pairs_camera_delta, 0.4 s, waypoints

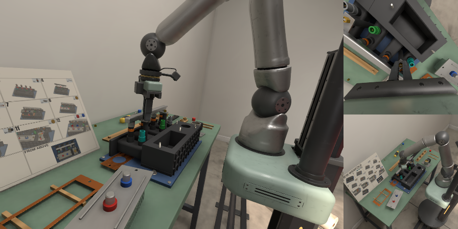R -85 6 572, -13 96 25, 42 28 -86, 9. Base. Camera 311, 12 -96 -26

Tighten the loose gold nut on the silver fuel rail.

position x=+0 y=+0 z=+0 rotation rx=+0.1 ry=+1.3 rz=+0.5 grip=+15 | base forward=+0 left=+0 turn_left=+0.0
